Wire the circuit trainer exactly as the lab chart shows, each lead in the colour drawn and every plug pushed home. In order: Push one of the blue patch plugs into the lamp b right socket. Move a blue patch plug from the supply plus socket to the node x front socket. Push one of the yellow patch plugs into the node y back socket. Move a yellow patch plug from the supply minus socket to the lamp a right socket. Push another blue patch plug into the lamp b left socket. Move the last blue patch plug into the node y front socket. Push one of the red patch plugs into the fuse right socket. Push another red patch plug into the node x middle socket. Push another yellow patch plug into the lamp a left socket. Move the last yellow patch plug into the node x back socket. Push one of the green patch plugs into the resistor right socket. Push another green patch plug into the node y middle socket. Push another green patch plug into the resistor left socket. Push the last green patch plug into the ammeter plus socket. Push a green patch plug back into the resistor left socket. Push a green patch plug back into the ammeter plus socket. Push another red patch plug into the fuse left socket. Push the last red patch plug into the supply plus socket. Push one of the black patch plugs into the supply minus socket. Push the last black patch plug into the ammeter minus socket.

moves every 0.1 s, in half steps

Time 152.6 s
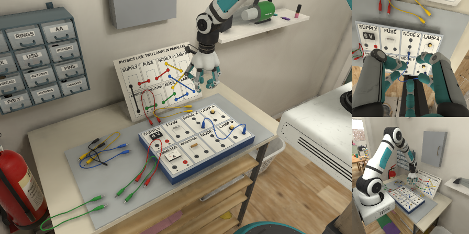C539 R530643475500600500597500478036t500474633i533489647m515521633r485521633l467489646e585509425

R502498499
hold
hold
R504498499
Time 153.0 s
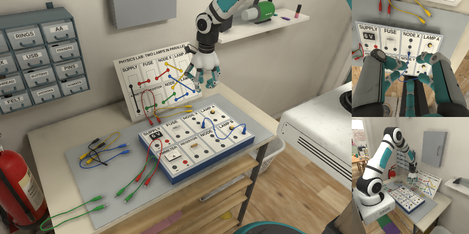C539 R530643475500600500597500478036t500474633i533489647m515521633r485521633l467489646e585509425

hold
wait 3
R502496499e503506497
Re507512494
R504496499e510514491
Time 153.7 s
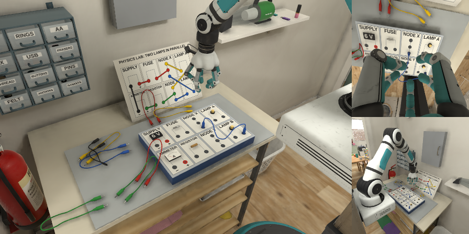C539 R529642475500600500597500478036t500474633i533489647m515521633r485521633l467489646e585510425

Re510516491
Re511520489
Re513524488
Re513526488
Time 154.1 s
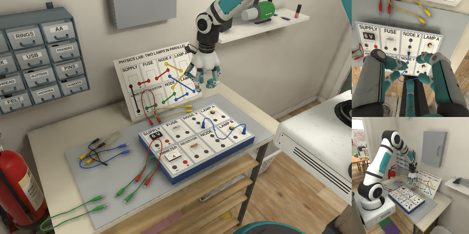C539 R530642475500600500597500478036t500474633i533489647m515521633r485521633l467489646e588514422

Re513526488
Re513526488
Re513528488
Re513530488
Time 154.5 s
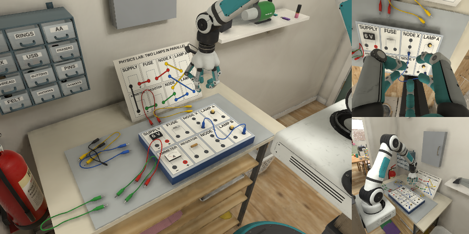C539 R530642475500600500597500478036t500474633i533489647m515521633r485521633l467489646e591519419

Re513530488
Re513530488
Re511532489
R502498499e510530491
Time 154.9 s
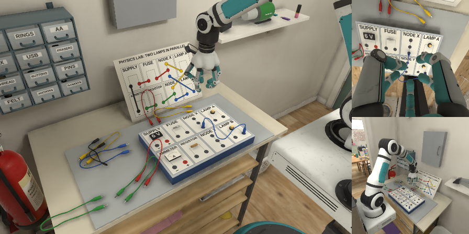C539 R530642475500600500597500478036t500474633i533489647m515521633r485521633l467489646e595526417

Re508524492
Re505518495
Re503514497
R502500499
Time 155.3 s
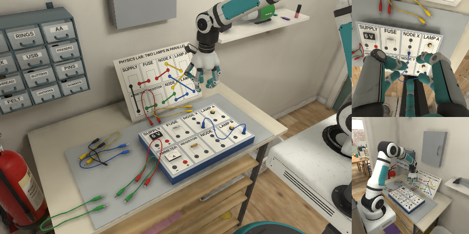C539 R530642475500600500597500478036t500474633i533489647m515521633r485521633l467489646e596530415

hold
hold
hold
R494500524499478498500
R485500550499456496500
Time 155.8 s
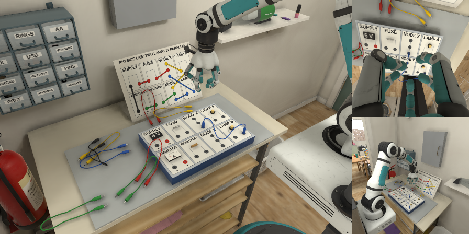C539 R529642476500600500599500484036t500474633i533489647m515521633r485521633l467489646e595531416

R478500562498442494500
R479500560498434494500
R482500555496430495500
R483500552496430495500
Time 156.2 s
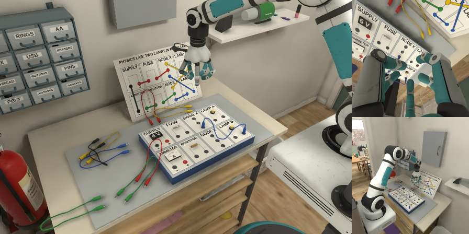C539 R524643489505600499595495530036t500474633i533489647m515521633r485521633l467489646e588538425

R484504548496432495500
R485508544495432495500
R486512541495430495500
R486516539493430496500
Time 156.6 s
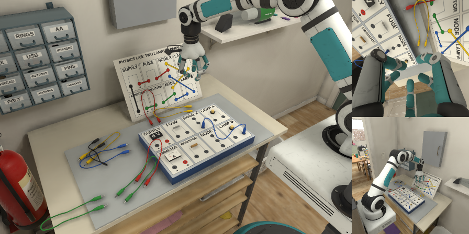C539 R520645499510600499568494573036t500474633i533489647m515521633r485521633l467489646e582547432

R489524534493432496500
R492530529493432496500
R492532525490432494500
R495536520490432494500
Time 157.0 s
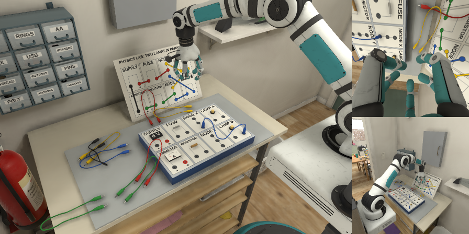C539 R518651506514599498523499597036t500474633i533489647m515521633r485521633l467489646e577557438

R495540514493432498500
R498540509494430500500
R501542504489430497500
R501544502483432492500
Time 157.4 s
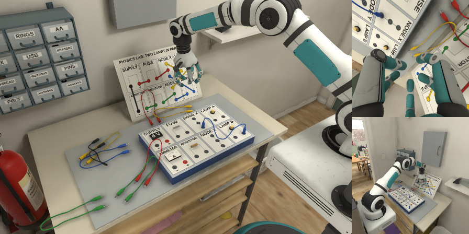C539 R517659508517599500478504598036t500474633i533489647m515521633r485521633l467489646e574563441

R501546502483432492500
R500548500484432494500
R504548499484434496500
R504552499484434496500
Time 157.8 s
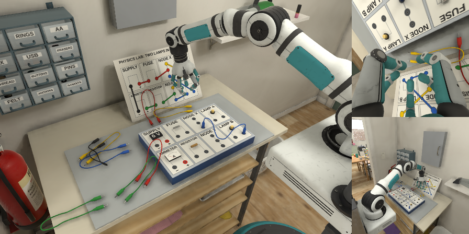C539 R517671509523597497430519569036t500474633i533489647m515521633r485521633l467489646e570572444

R502554499482432497500
R501560498482432497500
R502568499482438497500
R502570499484446496500
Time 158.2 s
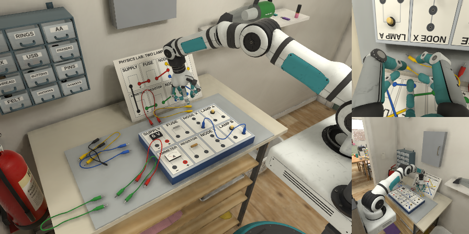C539 R517684509528596497407528526036t500474633i533489647m515521633r485521633l467489646e567583446

R502566499491468498500
R502552499496488501500
R504528499
R504508499
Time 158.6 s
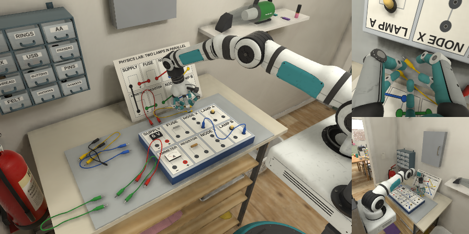C539 R516695509529596496405529510036t500474633i533489647m515521633r485521633l467489646e565592447

hold
hold
R506500498502506499500
R510504499500512500500
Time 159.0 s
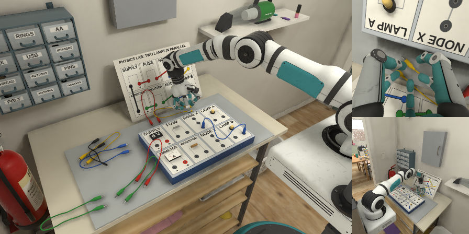C539 R517696509529596496405529512036t500474633i533489647m515521633r485521633l467489646e565592447

hold
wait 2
Ri498501500l502500500
R504498499
Ri496501499l504501499
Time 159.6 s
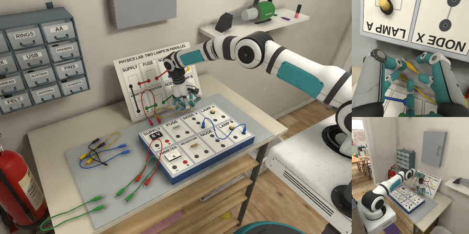C539 R518696509529596495406529515036t500474633i532490647m515521633r485521633l468489646e566592448

Ri496501499l504501499
Ri496501499l504501499
Ri496501499l504501499
Ri496501499l504502499
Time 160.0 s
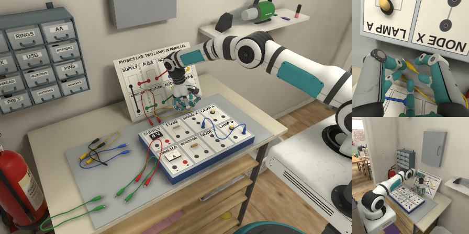C539 R518696509529596495406529515036t500474633i527491645m515521633r485521633l473491645e566592448

Ri496501499l504502499
Ri496501498l504502498
Ri496501498l504501498
Ri496502498l504501498
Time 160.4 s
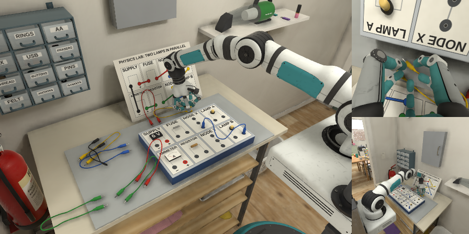C539 R518696509529596495406529515036t500474633i523492644m515521633r485521633l477493643e566592448

Ri496502498l504501498
hold
R504506499i497501499l503501499
R504516499
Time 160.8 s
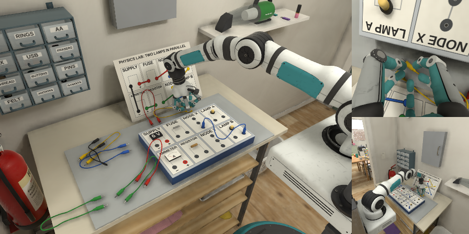C539 R518697509529596495406529515036t500474633i519494642m515521633r485521633l481494642e566592448

R502520499i498501499l502501499
R502518499i497501499l502501499
R504514499l502501499
R502508499
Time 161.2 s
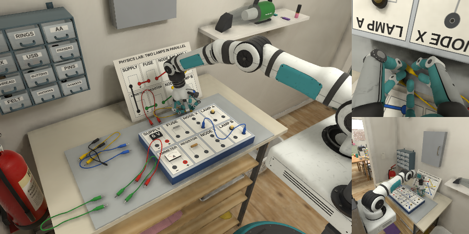C539 R518701509529596495406529515036t500474633i517495641m515521633r485521633l483495641e565596448

Ri498501499l502500499
R501500498i498501499l502500499
R504500499i498501499
R504500499i498500499l502501500
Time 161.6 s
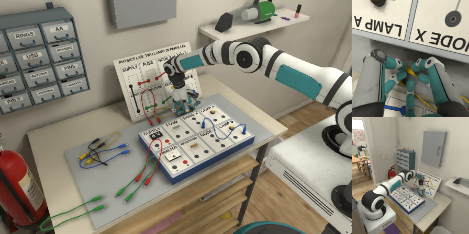C539 R518702509529596495406529515036t500474633i515496640m515521633r485521633l485495640e565596448

R504500499i498500499
Ri498500499l502501500
R502500499l502501499
Ri498501500l503501499
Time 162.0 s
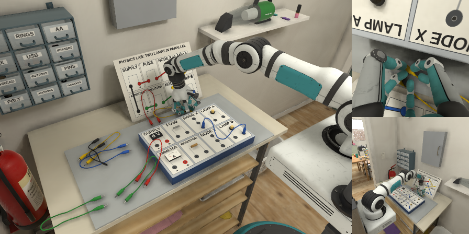C539 R518702509529596495406529515036t500474633i513496639m515521633r485521633l487496640e565597448

Ri498501500
R504498499i498501499l502501499
Ri497501499l503501498
hold
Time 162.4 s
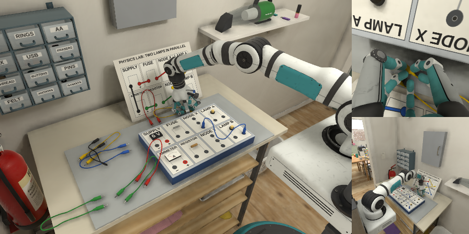C539 R518702509529596495406529515036t500474633i512496640m515521633r485521633l488496639e565597448

hold
hold
R501502498
R501504498
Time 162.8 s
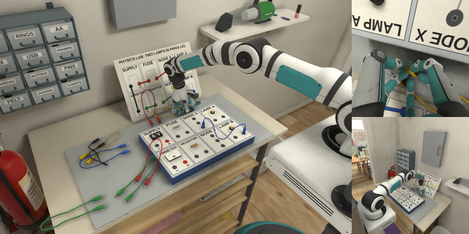C539 R518703509529596495406529515036t500474633i512496640m515521633r485521633l488496639e565597448

R504504499l502500499
R504504499
hold
hold
R504504499i489504495l510503496
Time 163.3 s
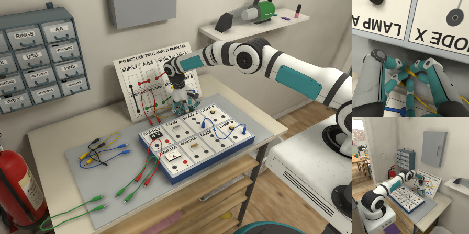C539 R518703509529596495406529515036t500474633i512496639m515521633r485521632l488496639e565597448

Ri488504494l511504495
hold
Rl511503494
hold
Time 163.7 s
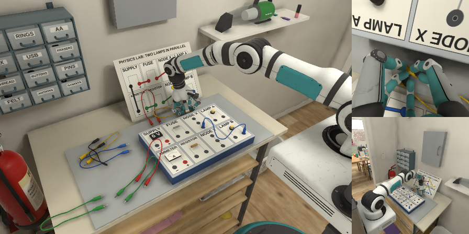C539 R518703509529596495406529515036t500474633i511497640m515521633r485521632l489497640e565597448

hold
hold
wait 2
R502498499
R502486499
